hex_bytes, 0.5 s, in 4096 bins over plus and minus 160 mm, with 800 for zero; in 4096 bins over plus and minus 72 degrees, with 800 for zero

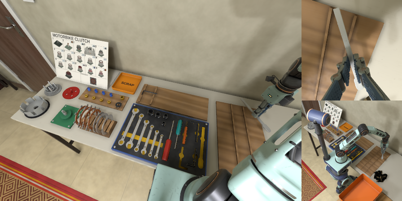R 554 585 361, 2 100 -5, 96 0 28, 11. Base. Camera 679, 0 80 61, 100 0 0

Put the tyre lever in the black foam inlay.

7003B67F78317F0B33FFF800800800
